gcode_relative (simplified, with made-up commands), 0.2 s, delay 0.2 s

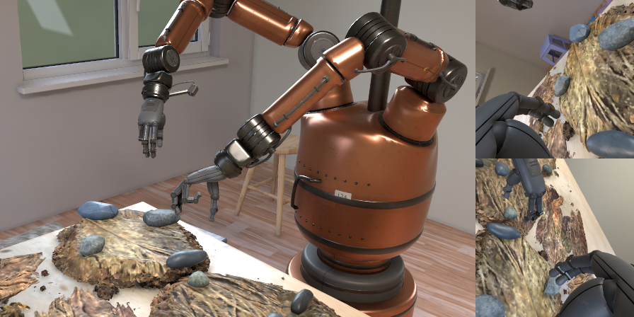R 558 -251 233, -2 2 -100, 84 55 -1, 60, tips 13 3 105, 20 76 106, 5 75 105, -9 33 56. L 617 -44 157, 25 5 -97, -52 85 -9, 60, tips 13 -3 105, 20 -76 106, 5 -75 105, -9 -34 56. Camera 1398 779 697, -70 -63 -34, -68 73 5

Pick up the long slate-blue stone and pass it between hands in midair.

T1 G91 G1 X18.2 Y8.2 Z-2.1 A-0.1 B0.1 C4.4 S60.5
T2 G91 G1 X5.4 Y-3.4 Z-6.4 A1.1 B-1.5 C-7.5 S60.7
